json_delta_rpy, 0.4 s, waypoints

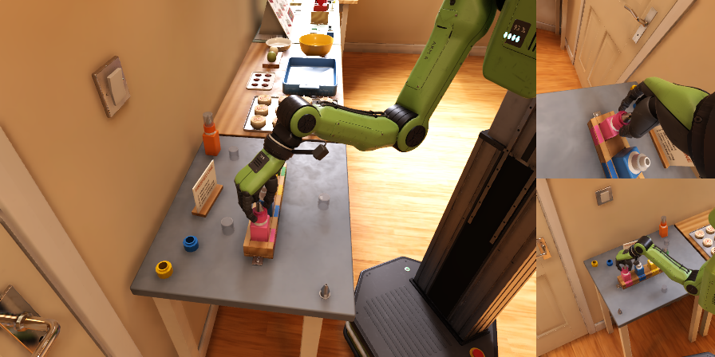R 582 -99 117, 0 0 -100, 99 17 0, 15, tips 7 24 125, 25 64 126, 6 45 69, -10 42 61. Base. Camera 738 396 657, -26 -71 -65, -93 36 -2

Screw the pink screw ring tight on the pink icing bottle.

{"arm": {"position": {"x": -0.3, "y": -0.1, "z": -0.1}, "grip": 0.03, "thumb": {"thumb_x": 13.2, "thumb_y": 18.1, "thumb_z": -6.1}, "index": {"index_x": -8.0, "index_y": -16.5, "index_z": -6.3}, "middle": {"middle_x": 0.0, "middle_y": 0.0, "middle_z": 0.1}, "ring": {"ring_x": 0.0, "ring_y": 0.0, "ring_z": 0.1}}}
